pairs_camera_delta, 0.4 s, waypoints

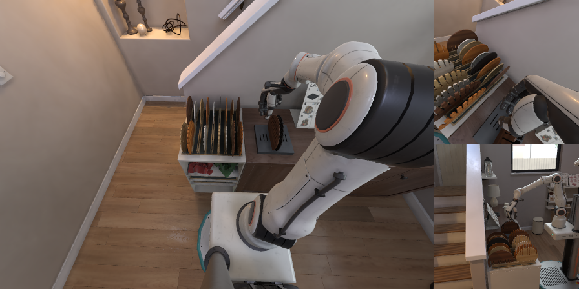R 253 -159 759, 1 73 69, -17 -68 72, 14, tips 21 49 177, 33 83 178, 9 84 177, -14 57 93, -30 55 84. Base. Camera 811, 0 -54 -84

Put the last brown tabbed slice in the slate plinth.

position x=-30 y=+5 z=-3 rotation rx=+0.2 ry=+17.6 rz=+18.7 grip=+1 thumb thumb_x=+0 thumb_y=-1 thumb_z=+0 index index_x=+0 index_y=+0 index_z=+0 middle middle_x=+0 middle_y=+0 middle_z=+0 ring ring_x=+0 ring_y=+0 ring_z=+0 little little_x=+0 little_y=+0 little_z=+0 | base forward=+0 left=+0 turn_left=+0.0
